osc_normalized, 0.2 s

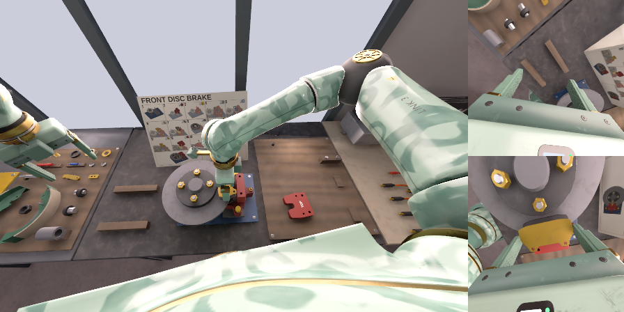R 350 -38 139, 0 1 -100, 99 -16 -1, 103. L 430 368 245, 0 0 -100, 53 -85 0, 89. Base. Head -12 54. Camera 117 -15 601, 57 -12 -81, -21 -98 0

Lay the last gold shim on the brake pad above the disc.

[0.004, 0.008, -0.060, -0.014, 0.004, -0.014, -0.80, 0.000, 0.000, 0.000, 0.000, 0.000, 0.000, -0.62, 0.000, 0.000, 0.000, 0.000, 0.000]
